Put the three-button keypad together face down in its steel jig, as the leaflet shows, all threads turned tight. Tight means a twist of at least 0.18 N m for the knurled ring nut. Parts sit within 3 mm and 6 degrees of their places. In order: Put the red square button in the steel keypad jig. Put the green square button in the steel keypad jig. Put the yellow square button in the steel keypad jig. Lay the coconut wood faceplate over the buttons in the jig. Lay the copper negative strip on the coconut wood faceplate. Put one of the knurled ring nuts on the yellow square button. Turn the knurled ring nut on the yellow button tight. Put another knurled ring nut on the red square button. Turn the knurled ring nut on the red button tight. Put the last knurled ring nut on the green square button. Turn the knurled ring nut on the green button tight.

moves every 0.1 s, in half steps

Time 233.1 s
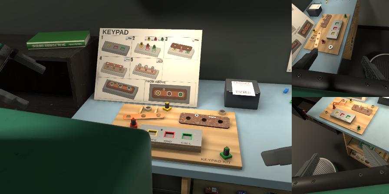C528 R556564336462568562587504549110e605593244 L435563398578560515495531405110e327590359

R499498497 L499498497
R499504497 L499504497
R499516497e500516500 L499516497e502518501
R498532499e502532501 L498532499e502536501
R498544499e498544499 L498546499e499544497
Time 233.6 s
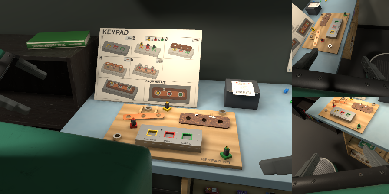C528 R556569336462568562587504549110e604597244 L434568398578561515494531405110e327593359

R498546499e497548498 L498548499e499544495
R499544497e498546499 L499544497e499542497
R499540497e500542500 L499538497e502542501
R501540498e500538500 L499538497e502540501
R499536497e503536499 L498536499e501540503
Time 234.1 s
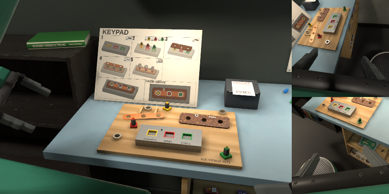C528 R556581336462568562587504549110e603609243 L435580398578561515494531405110e327605358

R499526497e510524503 L498526499e504534509
Re510512503 Le504520509
hold
L499498497
hold
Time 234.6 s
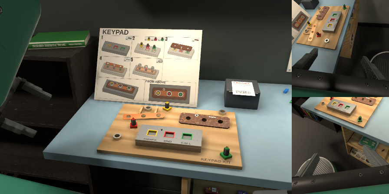C528 R556583336462568562587504549110e605613244 L434582398578561515495531405110e327609359

hold
L518502509497492501460
L539502521495482501460
L556502531495476501460
L567504535492470502464
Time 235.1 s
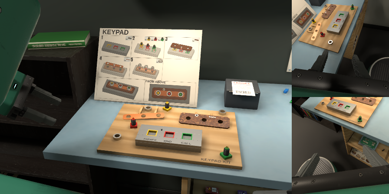C528 R556584336462568562587504549110e605613244 L444583403575562523507527404050e333609367

L572504539490466501500
L574502540491466499500
L576504541491466499500
L578504542491466499500
L578504542491464499500e605506551
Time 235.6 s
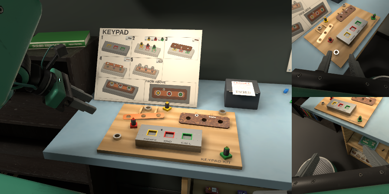C528 R556584336462568562587504549110e605613244 L465585415565565539537518409042e357610384

L575504542491464499500
L575504542492466498500
L576504541490466497500
L576504541490466497500
L577504543491466495500
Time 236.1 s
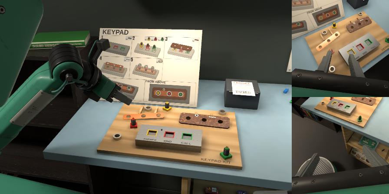C528 R556584336462568562587504549110e605613244 L486586426552568551564509424042e384609394

L575506542491466495500
L571510540491466495500
L561518534494470494500e562480509
L547526526496474495500e543482507
L526526518498482496500e525494501
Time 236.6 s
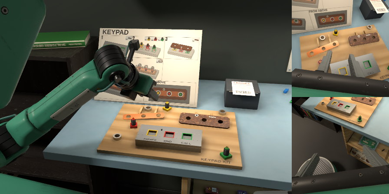C528 R556584336462568562587504549110e605613244 L503591436540570559582501443042e403604397

L514524508498490496500e506498501
L502516504e496496502
L497504501500498500500
hold
hold
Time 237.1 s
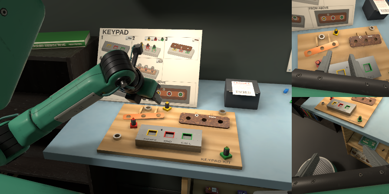C528 R556584336462568562587504549110e605613244 L504594437538570560584500446042e404604397

hold
hold
L495498497
hold
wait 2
Le491484507
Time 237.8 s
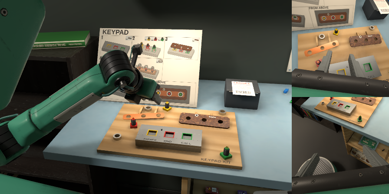C528 R556584336462568562587504549110e605613244 L504594437538570560584500446042e403604397

Le476456516
Le466434522
Le464426521
L497496498e466426517
Le473422514
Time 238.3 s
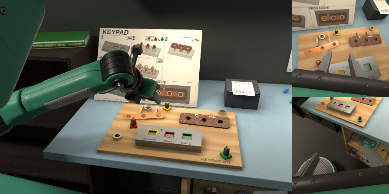C528 R556584336462568562587504549110e605613244 L504594437538570560584500446042e395587402

Le475422511
Le481418508
Le484436504
L496498500
hold
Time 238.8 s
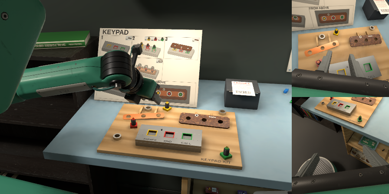C528 R556584336462568562587504549110e605613244 L504594437538570560584500446042e391570403

hold
hold
L496498500501500498500
L481508505505506496500
L462520510509514493500
R496498500 L441532516513520489500
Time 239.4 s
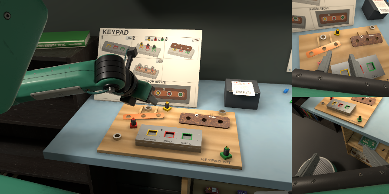C528 R556584336462568562587505549110e605613244 L500596438543567560582500442042e384573403

L433540518517524487500e391542472
L440546515515524486500e398540467
L454546510512522488500
L474540505510516492500
L486530503506508494500
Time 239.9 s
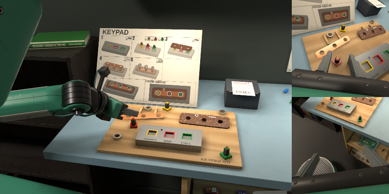C528 R556584336462568562587504549110e605613244 L487608442561554558569500427042e362583395

L496516500502504497500
hold
L498500499
hold
hold
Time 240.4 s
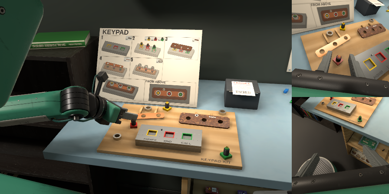C528 R556584336462568562587504549110e605613244 L486610442563553557567500426042e360585394

hold
L502510504
L507524509
L510530511
L509528508
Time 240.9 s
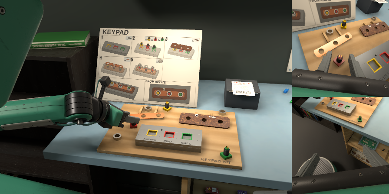C528 R556584336462568562587504549110e605613244 L488615444563553557567500426042e362588394

L508520507
L504514505
L502506501e505496503
L498502499e503496502
hold
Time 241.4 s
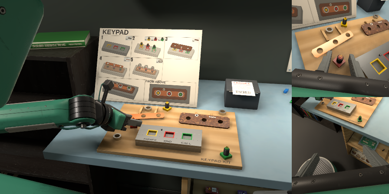C528 R556584336462568562587504549110e605613244 L489618445563553557567500426042e364589395

hold
hold
L498498499500500500460
L498498499500500500460
L498498499500500500460
hold
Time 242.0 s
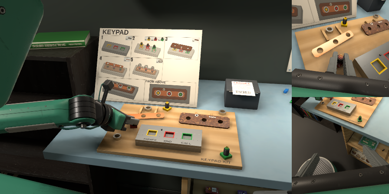C528 R556584336462568562587504549110e605613244 L489618445563553557567500426014e364589395

hold
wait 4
L499478497
L506458494
L524450479501506498500
L543458463504514498500e525480513
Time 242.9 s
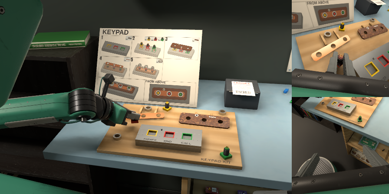C528 R556584336462568562587504549110e605613244 L492612443564553556566500425014e365586396

L559472451504520498500e531486514
L567486447502520497500e543498514
L569494446502520497500e546504513
L564498447502520497500
L556500452502518497500
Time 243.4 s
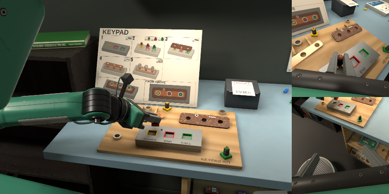C528 R556584336462568562587504549110e605613244 L510608430574550545551500414014e376585399

L547504460501514498500
L534506471501510498500
L520508482501506498500
L508504491
hold
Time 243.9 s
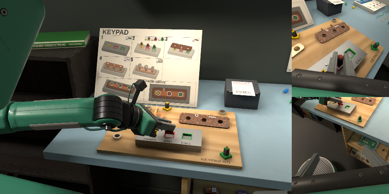C528 R556584336462568562587504549110e605613244 L518610423578548539544501410014e382588400

hold
L497504498
L498510499
L498512499e500500500
L498512499
